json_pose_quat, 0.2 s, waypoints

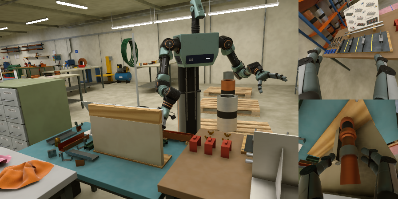R 527 -473 172, 10 -54 -84, 99 16 1, 64, tips 0 -41 145, 12 39 146, -12 40 147. L 535 287 366, 91 -14 -39, -34 -79 -52, 126, tips 0 75 145, 12 -74 147, -12 -74 147. Base. Camera 1588 -693 614, -96 18 -23, 20 98 -6
{"right": {"position": [0.527, -0.473, 0.172], "rotation": [0.222, 0.622, 0.729, -0.181], "gripper": 0.064, "thumb": [0.000, -0.041, 0.145], "index": [0.012, 0.039, 0.146], "middle": [-0.012, 0.040, 0.147]}, "left": {"position": [0.535, 0.287, 0.366], "rotation": [0.120, -0.776, 0.305, -0.539], "gripper": 0.126, "thumb": [0.000, 0.075, 0.145], "index": [0.012, -0.074, 0.147], "middle": [-0.012, -0.074, 0.147]}, "base": [0.000, 0.000, 0.000]}

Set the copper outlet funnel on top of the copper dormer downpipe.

{"right": {"position": [0.522, -0.461, 0.186], "index": [0.012, 0.040, 0.146]}}
